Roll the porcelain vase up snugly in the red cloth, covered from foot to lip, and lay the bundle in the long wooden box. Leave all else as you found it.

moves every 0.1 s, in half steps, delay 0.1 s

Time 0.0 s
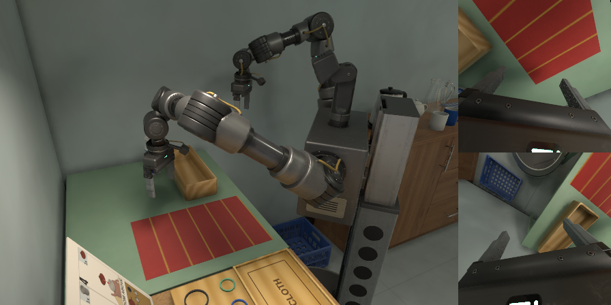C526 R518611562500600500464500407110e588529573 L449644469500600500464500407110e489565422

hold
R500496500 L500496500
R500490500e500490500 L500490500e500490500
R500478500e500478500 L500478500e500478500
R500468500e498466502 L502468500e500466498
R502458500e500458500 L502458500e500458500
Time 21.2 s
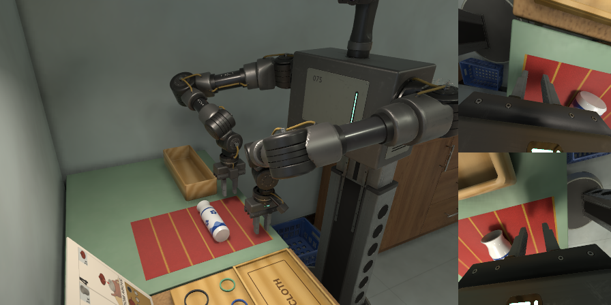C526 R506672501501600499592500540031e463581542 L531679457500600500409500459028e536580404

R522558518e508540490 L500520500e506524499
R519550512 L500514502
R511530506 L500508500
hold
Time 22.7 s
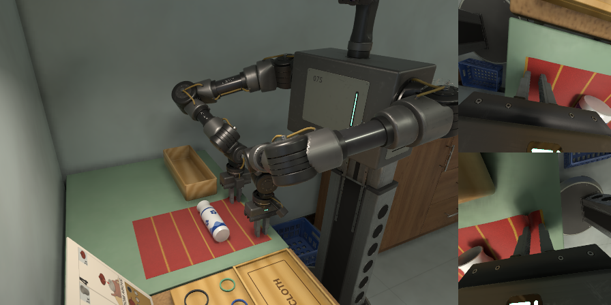C526 R510683504500600500591500540014e465589538 L531683457500600500409500459013e537584404

R489504496 L490504494
R489504496500500500495 L490504494500498502495
R489504496 L489504494
R489504496 L489504494
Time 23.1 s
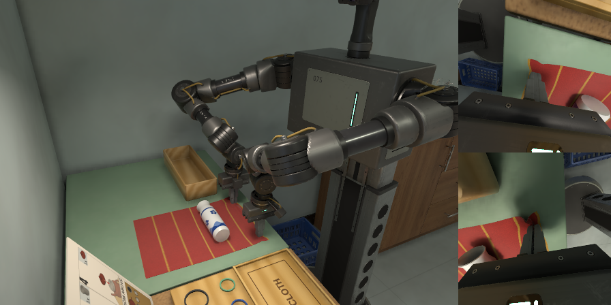C526 R509683503501600500591499541002e465588539 L530683456500600500409500459000e537584404

R491504496
L495504497
L497504497
hold
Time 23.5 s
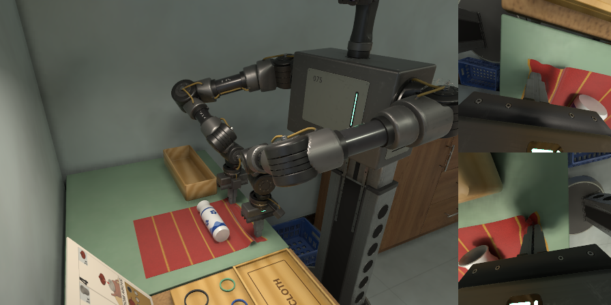C526 R508683503501600500591499541002e465588539 L529683456500600500409500459000e537584403

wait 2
L500504498
L509504502498502498500
L520504506
L527504511
R498504500 L527502511500500500540
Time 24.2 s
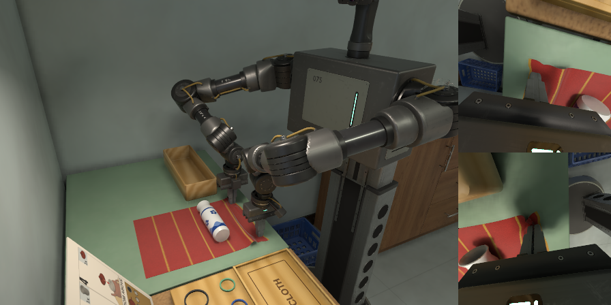C526 R507683503501600500591499540002e465588539 L531683456500600500409500459000e537584404

L520496508
L507488503
L493486497
L485490495
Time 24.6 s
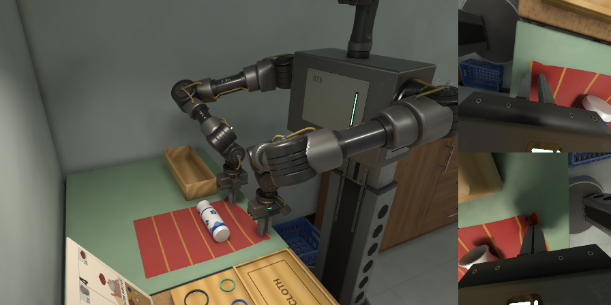C526 R507683503501600500591499541002e465588539 L534681458500600500409500459022e537584404

L482498492
L484506493
L491512496
L496516499
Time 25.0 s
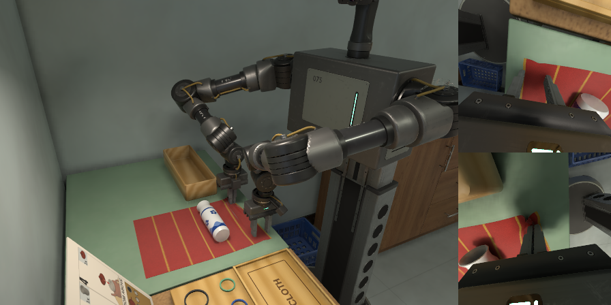C526 R507683503501600500591499541002e465588539 L531681456500600500409500459040e537583404

L498512500
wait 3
L500508500
hold
hold
L498506498500500500493
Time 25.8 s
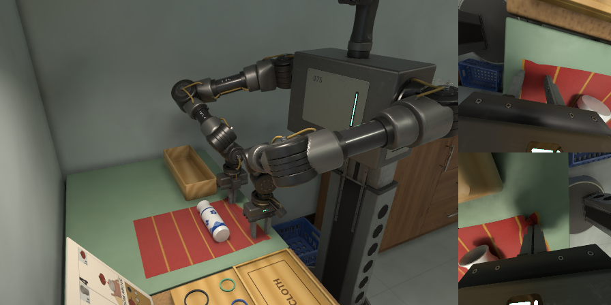C526 R507683503500600500591499540002e465588539 L530683456500600500409500459040e538585404

L496506499
L493506497500500500490
L493506497500500500493
L493506497500500500490
